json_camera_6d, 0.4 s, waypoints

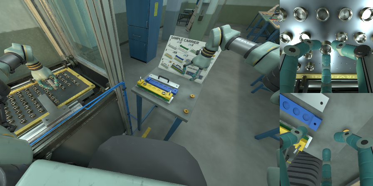R 331 -110 608, -12 61 78, 79 54 -30, 48, tips 0 -47 147, 21 12 146, -21 13 146. L -589 -42 645, 0 68 74, 11 -73 67, 21, tips 0 19 147, 17 -10 147, -15 -9 146. Base. Head 8 47. Camera 532, 0 -68 -74
{"right": {"position": [0.331, -0.110, 0.608], "rotation": [0.604, -0.580, 0.547, 0.788, 0.538, -0.300], "gripper": 0.048, "thumb": [0.000, -0.047, 0.147], "index": [0.021, 0.012, 0.146], "middle": [-0.021, 0.013, 0.146]}, "left": {"position": [-0.589, -0.042, 0.645], "rotation": [-0.994, -0.084, 0.075, 0.112, -0.733, 0.671], "gripper": 0.021, "thumb": [0.000, 0.019, 0.147], "index": [0.017, -0.010, 0.147], "middle": [-0.015, -0.009, 0.146]}, "base": [0.000, 0.000, 0.000], "head": [0.140, 0.821]}

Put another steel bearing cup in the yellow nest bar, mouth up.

{"right": {"position": [0.331, -0.110, 0.608], "rotation": [0.604, -0.580, 0.547, 0.788, 0.538, -0.300], "gripper": 0.048, "thumb": [0.000, -0.047, 0.147], "index": [0.021, 0.012, 0.146], "middle": [-0.021, 0.013, 0.146]}, "left": {"position": [-0.446, -0.046, 0.585], "rotation": [-0.952, -0.229, 0.205, 0.307, -0.698, 0.647], "gripper": 0.006, "thumb": [0.000, 0.015, 0.145], "index": [0.012, -0.005, 0.144], "middle": [-0.013, -0.007, 0.145]}, "base": [0.000, 0.000, 0.000], "head": [0.138, 0.821]}
